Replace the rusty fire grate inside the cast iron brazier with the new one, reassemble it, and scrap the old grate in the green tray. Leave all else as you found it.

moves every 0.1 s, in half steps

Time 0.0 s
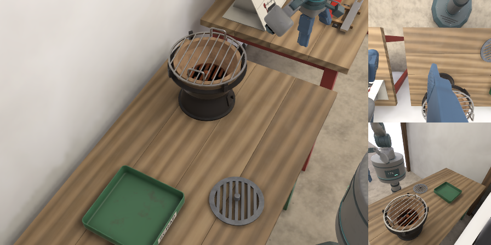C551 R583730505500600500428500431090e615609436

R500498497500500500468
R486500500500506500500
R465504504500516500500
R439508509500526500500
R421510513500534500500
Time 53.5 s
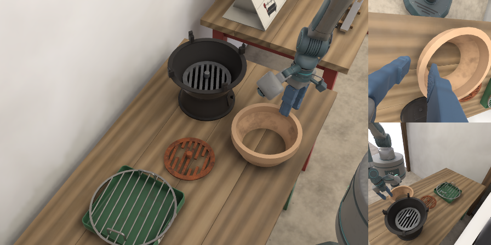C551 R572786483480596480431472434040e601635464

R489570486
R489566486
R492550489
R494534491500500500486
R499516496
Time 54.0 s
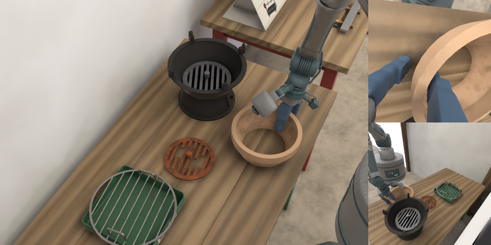C551 R570801480480596480431472434040e595648470

R503504500
hold
hold
R500498497
R500498497500500500474
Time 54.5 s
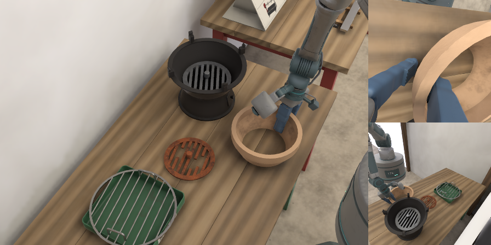C551 R570802480480596480431472434026e595648471

hold
R500498497
hold
hold
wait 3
R503492497
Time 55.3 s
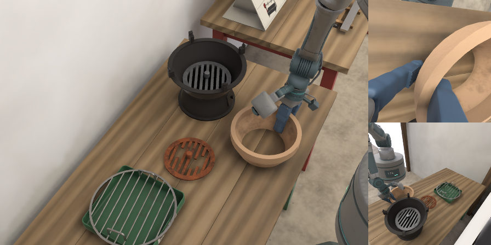C551 R570802480480596480431471434015e595649471

hold
hold
hold
R500490497
R500484497
R500474497
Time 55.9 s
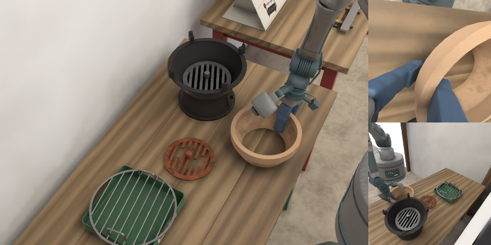C551 R570801480481596481430473434015e595647470

R500462497
R500440497
R501416499
R500396500
R500384497
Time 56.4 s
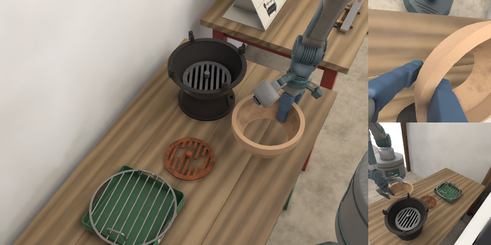C551 R570786480481596481430474433015e599634462

R499378499
R499376499
R499376499
R496378501499502504500
R484386510499512504500
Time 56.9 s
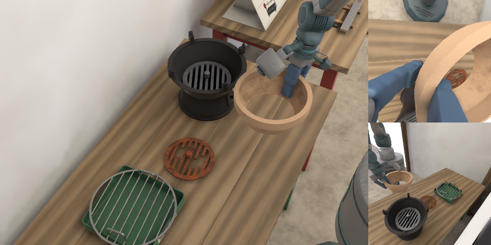C551 R571759480481596481430474433015e608615445

R470398521497524503500
R456426532496532504500
R449454536497536506500
R447478538499538504500
R449486536499540504500
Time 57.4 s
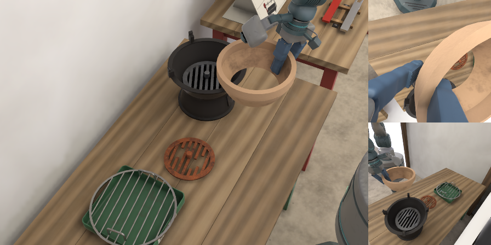C551 R560741489477597488414474456015e609611438

R450492535499540504500
R450494538500540506500
R450498538501538507500
R450502538500538508500
R450502538500540506500
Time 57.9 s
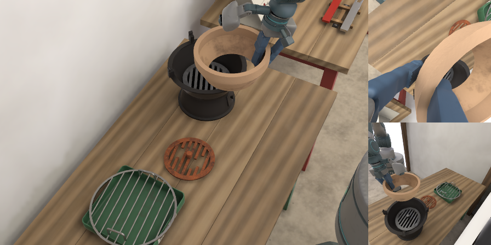C551 R547742498475597497404474489015e603615442

R450502538500540506500
R450502538501538507500
R452500536501538507500
R456498535503536506500
R460498531504530507500
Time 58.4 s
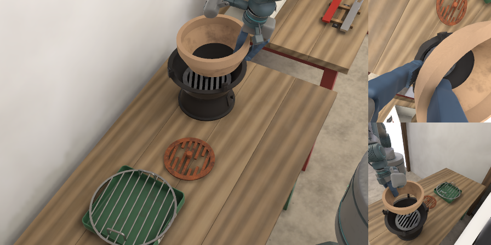C551 R536744508475597504405475521015e595622446

R470498521504522507500
R480494514504516507500
R489492506503508506500
hold
R499490499503500509500
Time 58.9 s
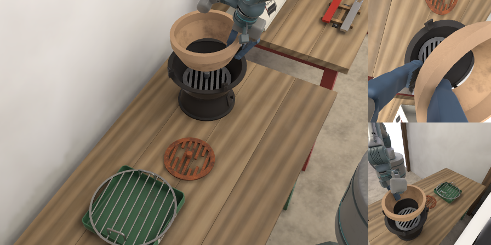C551 R530746512476597509410474535015e592624447

R501490499
hold
R501492499
R501506499499500499500
R504522496497500491500
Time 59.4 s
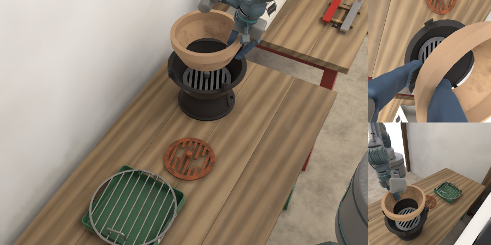C551 R530746512475596509410473535015e592625448

R506538494494500483500
R507544496493498479500
R507542496493500482500
R506536497494500489500
R503526497499500496500
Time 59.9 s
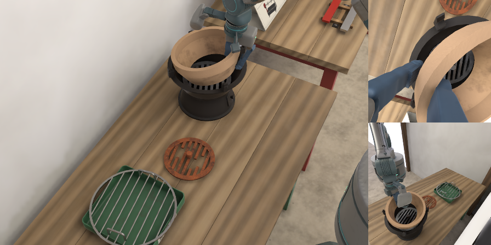C551 R531758512495600502407495537015e583636453

R497520500
R493512501504500507500
R491504503
R493496501
hold
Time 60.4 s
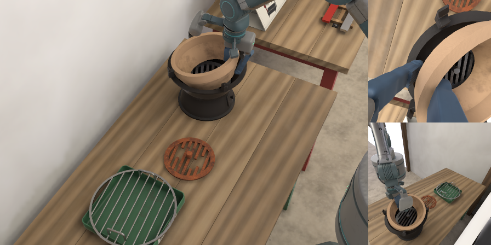C551 R531764512497600501407497537015e582639455

R493492501501500504500
hold
hold
R494494500501500504507
hold
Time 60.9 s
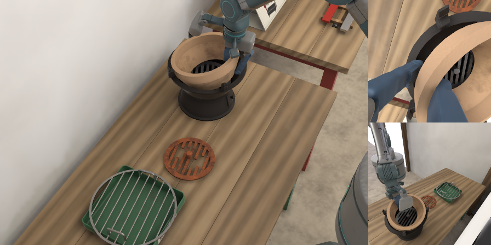C551 R531764512496600501407496536015e582639455

hold
hold
R497500500499500496500
R497496500
R496500499
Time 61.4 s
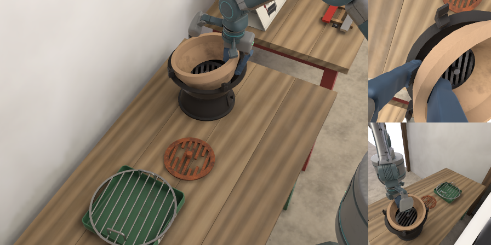C551 R531764512498600500407498536017e581640456

hold
hold
R496494501
hold
R496494501501502501509
hold
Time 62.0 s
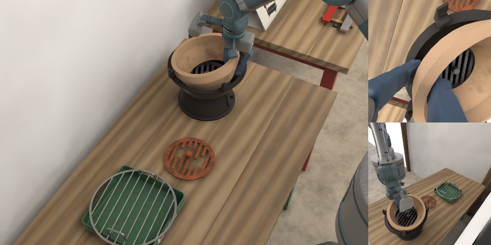C551 R531764512497600501407497536019e581640456

hold
R499492499500500500500
hold
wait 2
R499494499
R500494497500500500510
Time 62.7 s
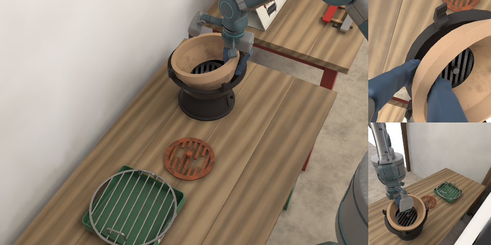C551 R531764512497600501407497536019e581640455

R500492497
R501492496
R506494494
R509496494
R511496494500500500489
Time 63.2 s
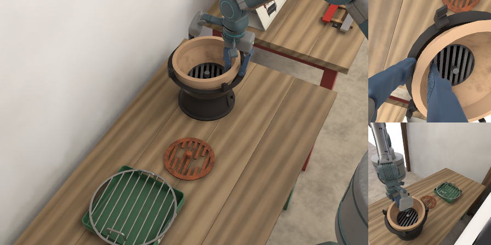C551 R531763512497600501407497536029e582639455

R511494494
R509494494
R507498496499500499495
R504496499
R506498497500500500506
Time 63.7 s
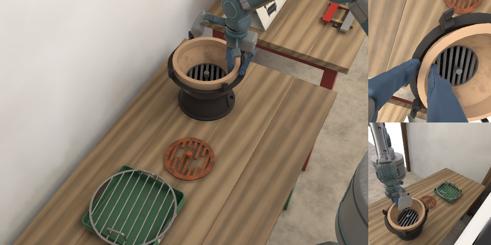C551 R533763511498600501407497536025e582638455

hold
R506498494500500500503
R504496496
R504498496
hold
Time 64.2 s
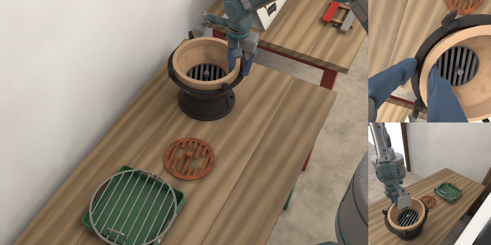C551 R534763511497600501407497536028e583637455

hold
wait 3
R503498500
hold
hold
hold
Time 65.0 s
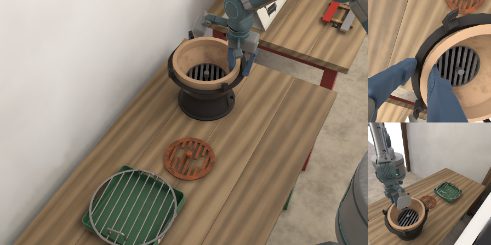C551 R534763511498600501407497536028e583638455

R499478499500500500529
R496456499
R494428497
R492414489
R471420464
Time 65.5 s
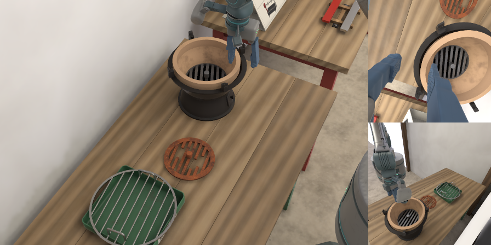C551 R532749510497600501407497536057e586632451

R450440440
R434466422
R429484416
R429498413
R430504415499500499500
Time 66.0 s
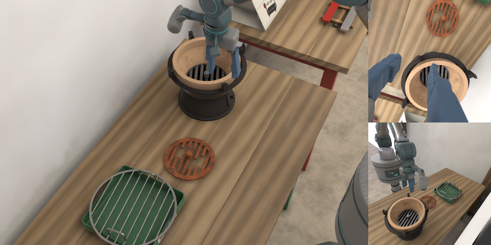C551 R515743490498600501407498536057e580627439

R430508415
R430510415
R431514416
R431516416
R430518417
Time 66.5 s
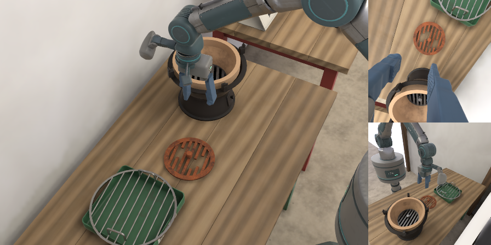C551 R496747468499600501407499536057e569631430

R430518417
R431522419500500500500
R434522419
R434524419
R434524419499500501500
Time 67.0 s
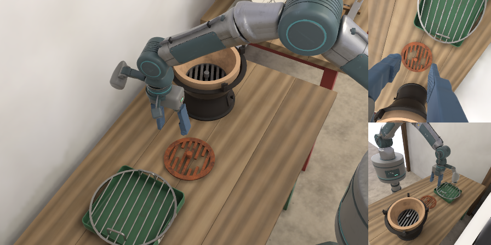C551 R478753447500600501407499537057e557640421

R433528420
R433530420
R434534422
R437536422
R438542423499500501500
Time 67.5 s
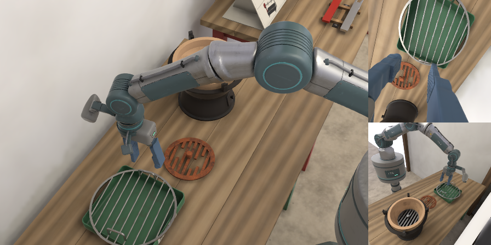C551 R460763426500600500407500537057e546655411

R440548427
R445558436500500500500
R455564446
R473558464
R489546483
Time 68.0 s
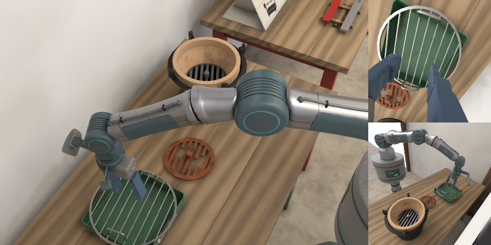C551 R448777413501600500407501537057e537678403

R499524496
hold
R503496500499500501500
hold
hold
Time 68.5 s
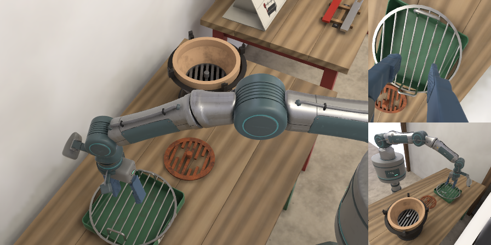C551 R448780413500600500407500537057e536681403

hold
hold
R506494500
R507494501
hold
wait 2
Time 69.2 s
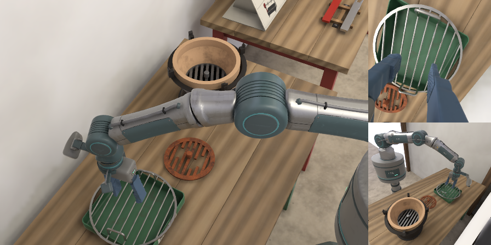C551 R448780413500600500407500537057e536680403

R504516499
R504536496
R506554494
R503552494
R506544497
